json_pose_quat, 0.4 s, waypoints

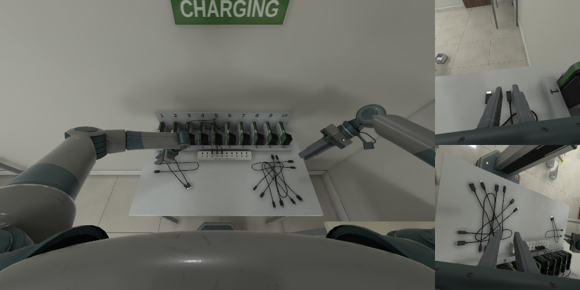R 457 -399 220, -15 55 -82, 0 83 56, 28. L 527 347 48, -3 69 -72, 100 4 0, 24. Base. Head 0 56. Camera 127 -2 804, 56 0 -83, 0 -100 0
{"right": {"position": [0.457, -0.399, 0.220], "rotation": [0.071, 0.021, -0.954, -0.291], "gripper": 0.028}, "left": {"position": [0.527, 0.347, 0.048], "rotation": [0.270, -0.642, -0.669, -0.261], "gripper": 0.024}, "base": [0.000, 0.000, 0.000], "head": [-0.002, 0.977]}

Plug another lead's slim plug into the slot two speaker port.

{"right": {"rotation": [0.071, 0.023, -0.954, -0.290]}, "left": {"position": [0.527, 0.346, 0.023], "rotation": [0.269, -0.642, -0.669, -0.260]}, "base": [0.001, 0.000, 0.000], "head": [0.004, 0.967]}
